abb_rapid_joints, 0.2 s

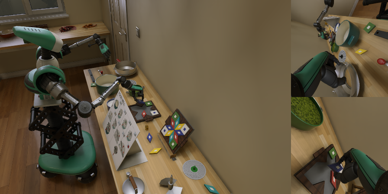R joints 53 42 -39 93 25 -77 9, 632 -309 88, 10 -45 -89, 98 22 0, 18, tips 15 24 124, 15 68 125, 6 45 63, -10 43 56, -22 42 51. L joints 50 65 -25 95 104 -79 -85, 533 308 176, 46 -4 -89, 9 100 0, 28, tips 15 -17 124, 15 -77 125, 6 -44 74, -10 -40 66, -21 -39 60. Torso joints 235. Base. Camera 239 -1562 1073, 27 76 -59, 94 -34 -2
T_ROB_R: MoveAbsJ [53.5,42.4,-39.2,93.1,24.7,-76.7,8.8], vmax, fine, tool0;
T_ROB_R: g_MoveTo 17.6;
T_ROB_R: Set_thumb [14.6,24.1,124.4];
T_ROB_R: Set_index [15.0,68.1,125.1];
T_ROB_R: Set_middle [6.4,45.3,62.7];
T_ROB_R: Set_ring [-10.1,43.1,55.6];
T_ROB_R: Set_little [-21.9,41.8,50.9];
T_ROB_L: MoveAbsJ [49.9,64.5,-25.1,95.3,103.9,-78.6,-85.2], vmax, fine, tool0;
T_ROB_L: g_MoveTo 28.3;
T_ROB_L: Set_thumb [15.1,-16.8,124.4];
T_ROB_L: Set_index [14.7,-76.8,125.1];
T_ROB_L: Set_middle [6.3,-43.5,74.1];
T_ROB_L: Set_ring [-9.9,-40.3,66.2];
T_ROB_L: Set_little [-21.4,-39.1,59.8];
Set_torso [235.3];
Set_base [0.0,0.0,0.0];

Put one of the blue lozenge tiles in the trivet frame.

T_ROB_R: MoveAbsJ [52.8,39.1,-40.6,90.0,18.3,-79.0,16.0], vmax, fine, tool0;
T_ROB_R: g_MoveTo 2.4;
T_ROB_R: Set_thumb [15.4,38.5,121.2];
T_ROB_R: Set_index [17.1,54.9,122.1];
T_ROB_R: Set_middle [6.5,44.6,62.5];
T_ROB_R: Set_ring [-10.2,43.4,55.3];
T_ROB_R: Set_little [-21.3,41.2,51.0];
T_ROB_L: g_MoveTo 27.9;
T_ROB_L: Set_thumb [15.2,-16.8,124.4];
T_ROB_L: Set_middle [5.8,-43.4,74.6];
T_ROB_L: Set_ring [-9.9,-40.4,66.5];
T_ROB_L: Set_little [-21.5,-39.2,60.2];
Set_base [-0.1,0.0,0.0];
